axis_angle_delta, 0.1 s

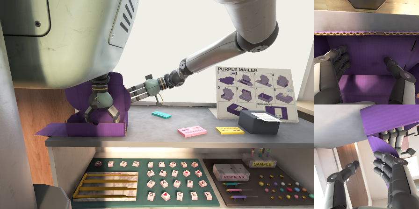R 586 -71 849, -4 93 -38, -99 3 16, 34, tips 0 -27 145, 23 26 147, 0 25 146, -23 25 147. L 496 28 740, 0 -1 -100, 2 100 -1, 86, tips 0 52 145, 23 -54 146, 0 -51 146, -23 -50 146. Base. Camera -163 -166 1029, 96 -4 -28, -4 -100 4

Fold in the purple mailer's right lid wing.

right position: -0.3 0.7 -0.1; rotation: -0.14 0.61 0.78 0.4; gripper: 2.5; thumb: 0.0 0.6 0.0; index: 0.0 -0.6 0.0; middle: 0.0 -0.4 0.1; ring: 0.0 -0.5 0.0
left position: 0.0 0.0 -0.6; rotation: 0.96 0.15 0.22 0.9; gripper: 8.6; thumb: 0.0 -0.2 0.0; index: 0.0 0.1 0.1; middle: 0.0 -0.2 0.0; ring: 0.0 -0.2 0.0
base: 0.0 0.0 0.0
